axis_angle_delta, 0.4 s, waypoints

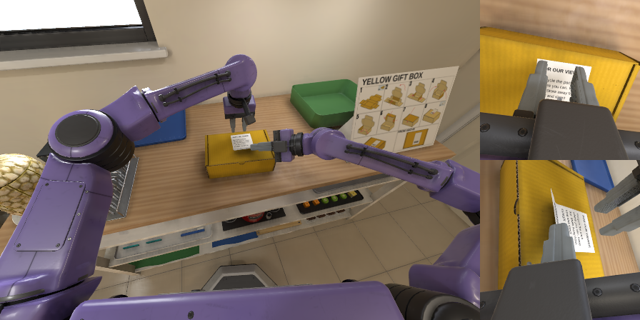R 500 -75 109, 37 84 -40, 67 6 74, 0. L 592 -23 121, 20 2 -98, 10 -100 0, 30. Base. Head -3 50. Camera 127 -4 495, 64 -3 -77, -5 -100 0

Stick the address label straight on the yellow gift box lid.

right position: -0.3 -0.1 0.0; rotation: -0.05 -0.07 -1.00 0.8
left position: 0.2 -1.0 -3.1
base: 0.0 0.0 0.0
